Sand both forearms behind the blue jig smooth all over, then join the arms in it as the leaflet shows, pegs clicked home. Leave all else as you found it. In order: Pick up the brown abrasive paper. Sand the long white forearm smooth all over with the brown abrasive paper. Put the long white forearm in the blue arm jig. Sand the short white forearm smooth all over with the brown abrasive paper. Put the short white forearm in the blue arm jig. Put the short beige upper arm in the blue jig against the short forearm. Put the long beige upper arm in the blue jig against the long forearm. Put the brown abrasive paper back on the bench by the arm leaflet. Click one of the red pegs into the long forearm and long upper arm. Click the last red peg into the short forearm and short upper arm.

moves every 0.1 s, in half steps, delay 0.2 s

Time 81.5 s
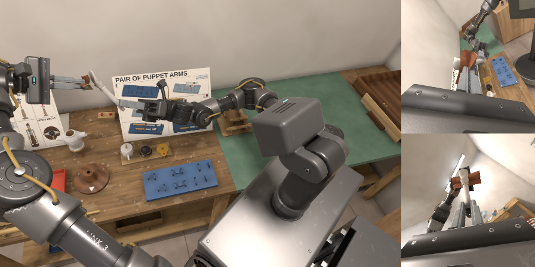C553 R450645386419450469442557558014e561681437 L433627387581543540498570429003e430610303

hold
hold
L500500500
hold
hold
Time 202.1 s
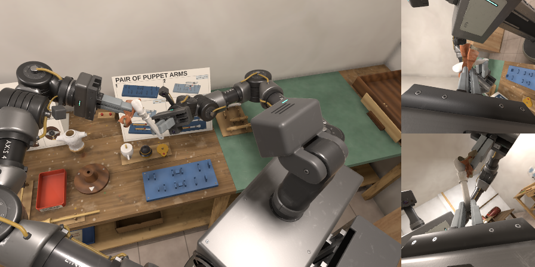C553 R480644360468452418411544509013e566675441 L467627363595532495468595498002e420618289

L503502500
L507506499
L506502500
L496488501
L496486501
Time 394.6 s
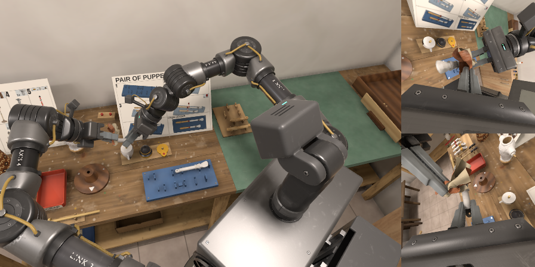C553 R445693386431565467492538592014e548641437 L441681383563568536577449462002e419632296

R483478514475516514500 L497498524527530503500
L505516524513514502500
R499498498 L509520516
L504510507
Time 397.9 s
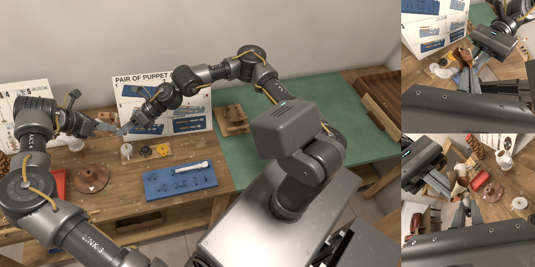C553 R441689390422551465499555584014e553649440 L440681390569563535567463436002e424631305

L505488512
L499508496
L498514491
L504496507
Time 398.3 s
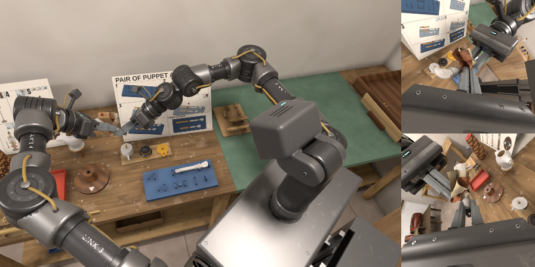C553 R441689390422551465499555584014e553649440 L440681390569563535567463436002e424631305

hold
L499508496
L499514490
L504496507
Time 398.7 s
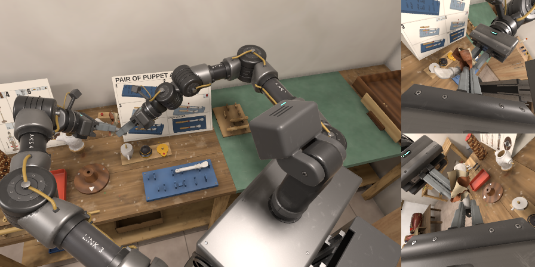C553 R441689390422551465499555584014e553649440 L440681390569563535567463436002e424631306

L505488512
L499508496
L498514491
L504496507
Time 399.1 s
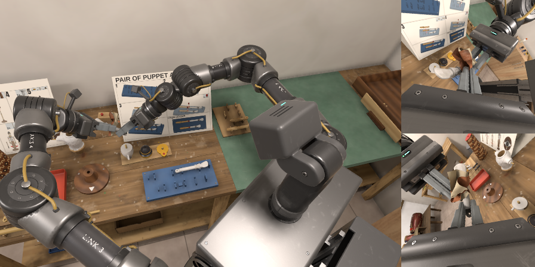C553 R441689390422551465499555584014e553649440 L440681390569563535567463435002e424631305

hold
L499508496
L499516490
L502496506
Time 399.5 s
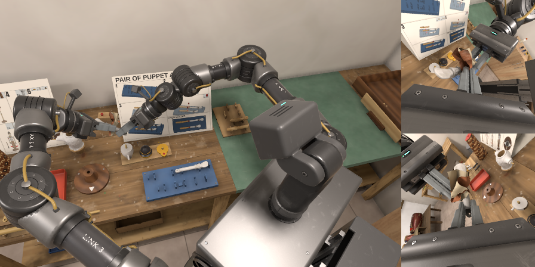C553 R441689390422552465499555584014e553649440 L440681390569563535567463435002e424631306

hold
L500506497
hold
L502496506
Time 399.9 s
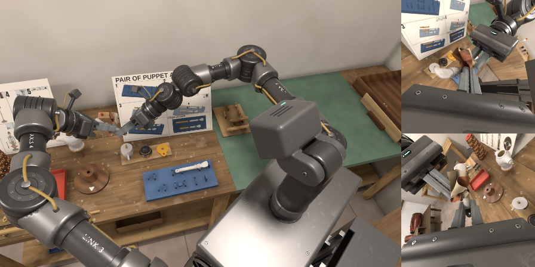C553 R441689390422551465499555584014e553649440 L440681390569563535567463435002e424631306

L503488513
L500508497
L497520487
L498508494
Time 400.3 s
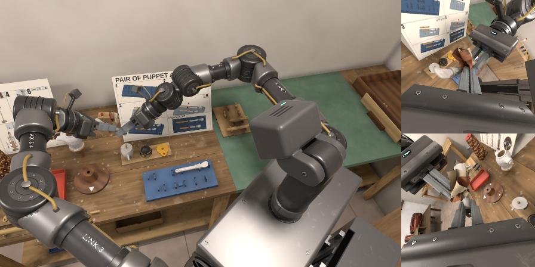C553 R441689390422552465499555584014e553649440 L440681390569563535567463435002e424631306

L502494506
L505494509
hold
hold
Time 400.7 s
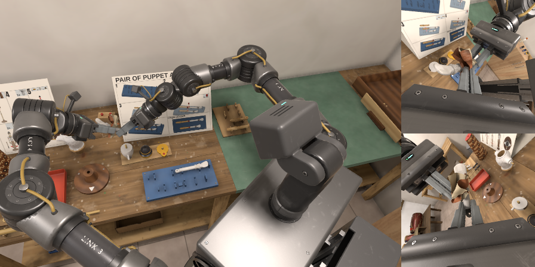C553 R441689390422552465499555584014e553649440 L439682389569563535567463435002e424632305

hold
hold
L502504499
L499508496
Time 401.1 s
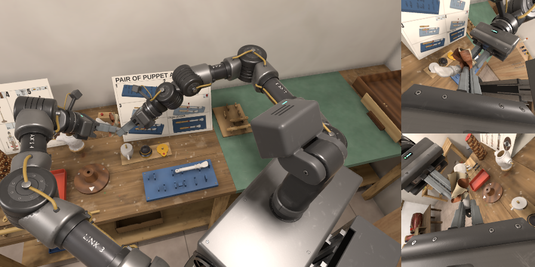C553 R442689390422551465499555584014e553649440 L439682390569563535567463435002e424632306

L501502502
L508488515
L506490513
L499512493
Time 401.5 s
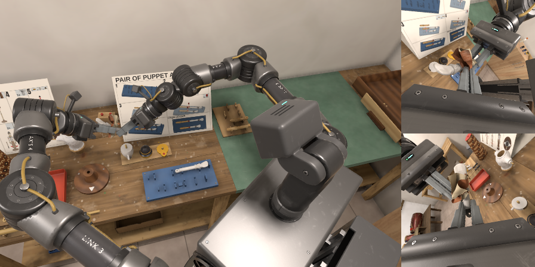C553 R442689390422551465499555584014e553649440 L439682389569563535567463435002e424631306

L497516487
L502496506
hold
L500508497
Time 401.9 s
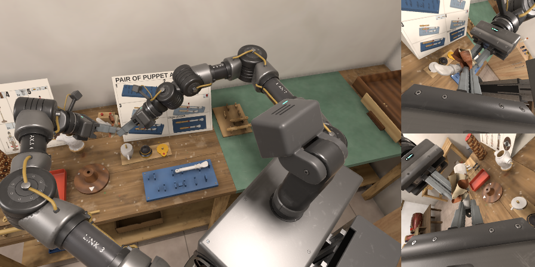C553 R442689390422551465499555584014e553649440 L439683389569563535567463435002e424632305

L499516490
L502496506
L505488512
L499508496
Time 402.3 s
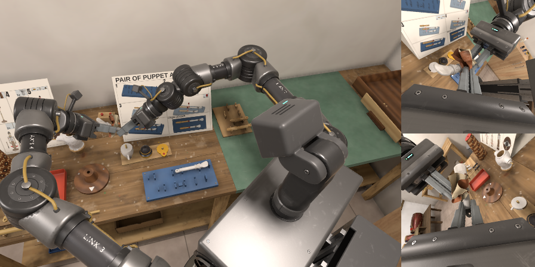C553 R442689390422551465499555584014e553649440 L439683389569563535567463435002e424632305

L499516490
L504496507
L506488513
L499508496
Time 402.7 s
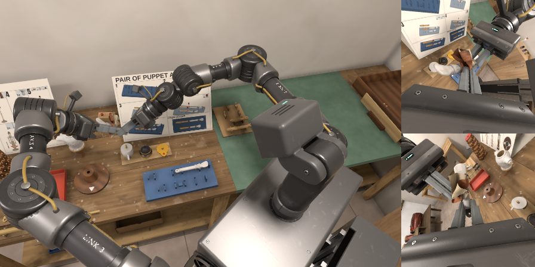C553 R442689390422551465499555584014e553649440 L439683389569563535567463435002e424632305

L498516489
L502496506
hold
L500508497
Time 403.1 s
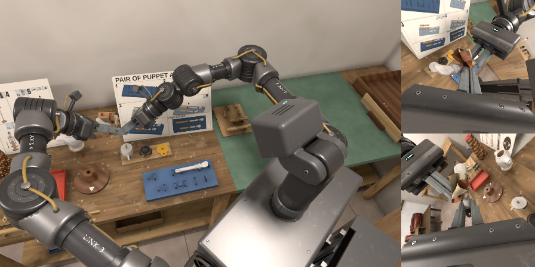C553 R442689390422551465499555584014e553649440 L439683389569563535567463435002e424632305

L499516490
L504496507
L505488512
L500508497
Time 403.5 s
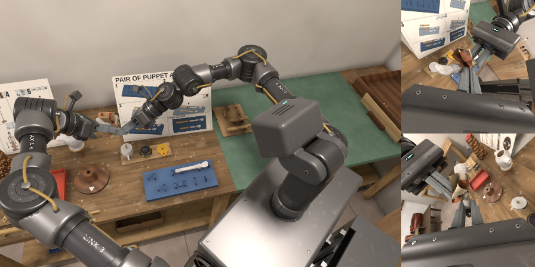C553 R442689390421551465499555584014e553649440 L439683389569563535567463435002e424632306

L499516490
L504494507
L505488512
L500508497
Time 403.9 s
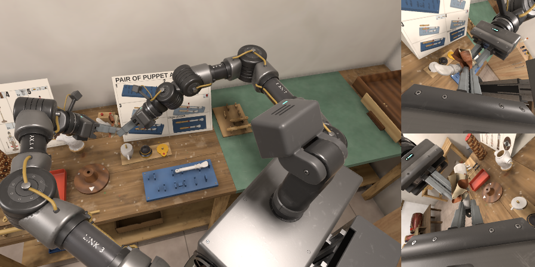C553 R442689390422551465499555584014e553649440 L439683389569563535567463435002e424632306

hold
L504496507
hold
L500506497
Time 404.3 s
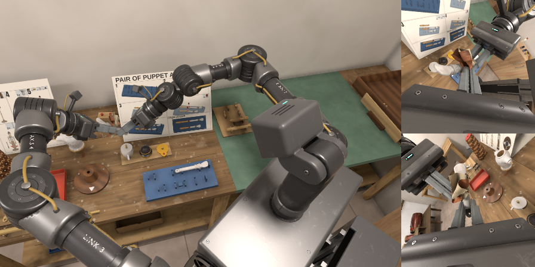C553 R442689390422552465499555584014e553649440 L439683389569563535567463436002e424632306

hold
L502496506
hold
L500508497
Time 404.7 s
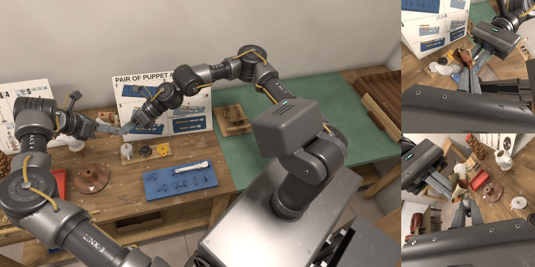C553 R442689390422551465499555584014e553649440 L439683389569563535567463435002e424632306

L499516490
L504496507
L506488513
L500508497
